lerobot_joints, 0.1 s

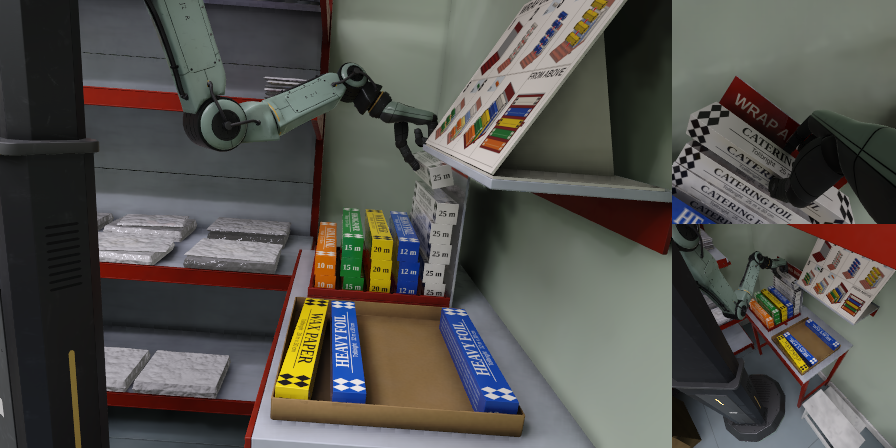R joints 14 13 101 -37 -66 39, 662 -257 1091, 23 -31 -92, 56 -73 38, 24, tips 20 29 148, 20 88 150, 8 54 76, -13 51 67. Torso joints 827. Base. Camera -382 -790 1210, 77 59 -25, 62 -78 7
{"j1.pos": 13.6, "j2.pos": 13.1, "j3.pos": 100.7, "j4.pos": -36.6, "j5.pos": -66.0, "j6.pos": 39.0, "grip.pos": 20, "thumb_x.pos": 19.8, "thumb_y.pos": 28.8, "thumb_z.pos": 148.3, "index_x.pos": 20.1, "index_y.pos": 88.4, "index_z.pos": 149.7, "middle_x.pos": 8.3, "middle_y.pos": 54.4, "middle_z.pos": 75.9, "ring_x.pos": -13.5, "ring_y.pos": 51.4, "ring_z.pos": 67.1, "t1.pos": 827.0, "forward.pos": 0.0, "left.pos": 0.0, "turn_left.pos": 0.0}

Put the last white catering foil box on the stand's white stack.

{"j1.pos": 13.6, "j2.pos": 12.8, "j3.pos": 100.8, "j4.pos": -37.1, "j5.pos": -65.5, "j6.pos": 39.3, "grip.pos": 7, "thumb_x.pos": 20.4, "thumb_y.pos": 45.3, "thumb_z.pos": 144.4, "index_x.pos": 21.9, "index_y.pos": 73.6, "index_z.pos": 146.8, "middle_x.pos": 8.4, "middle_y.pos": 53.6, "middle_z.pos": 76.4, "ring_x.pos": -13.5, "ring_y.pos": 51.5, "ring_z.pos": 67.0, "t1.pos": 827.1, "forward.pos": 0.1, "left.pos": 0.1, "turn_left.pos": 0.0}
